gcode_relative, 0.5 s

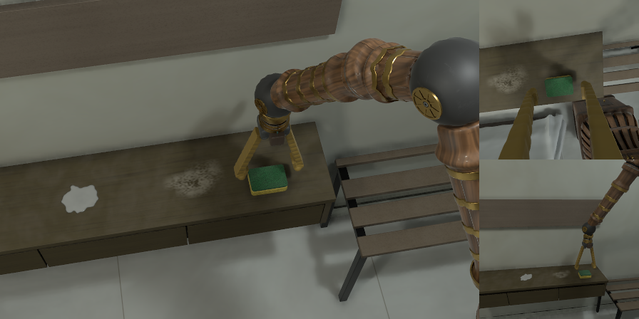R 682 348 86, 0 0 -100, -3 -100 0, 123. Camera -143 636 1686, 47 -12 -87, -21 -98 2

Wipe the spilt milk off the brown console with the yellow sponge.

G91 G1 X-0.8 Y-0.5 Z-25.3
